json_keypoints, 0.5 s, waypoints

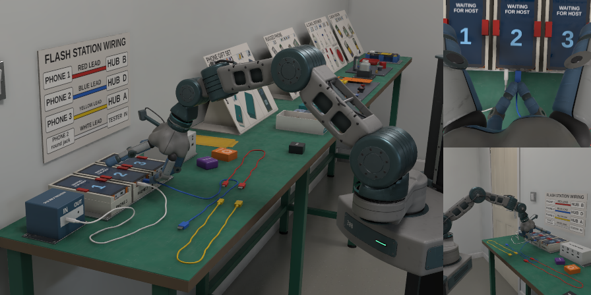R 511 -406 62, 29 -31 -90, -95 1 -31, 117, tips 0 -126 136, 128 0 134, 0 10 153, -9 0 153. Base. Camera 1119 1112 645, -45 -84 -29, -89 46 3
{"arm": {"points": [476.0, -368.4, 170.8, 575.9, -407.1, 83.4, 445.2, -405.3, 41.2], "thumb": [0.0, -126.4, 135.6], "index": [127.7, 0.0, 134.4], "middle": [0.0, 10.0, 153.1], "ring": [-8.9, 0.0, 153.3]}, "base": [0.0, 0.0, 0.000]}

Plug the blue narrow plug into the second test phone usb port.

{"arm": {"points": [481.5, -376.1, 172.3, 574.9, -415.6, 83.6, 458.8, -414.3, 45.2], "thumb": [0.0, -125.8, 135.3], "index": [128.0, 0.0, 134.2], "middle": [0.0, -1.0, 146.7], "ring": [1.3, 0.0, 147.2]}, "base": [0.0, 0.0, -0.001]}
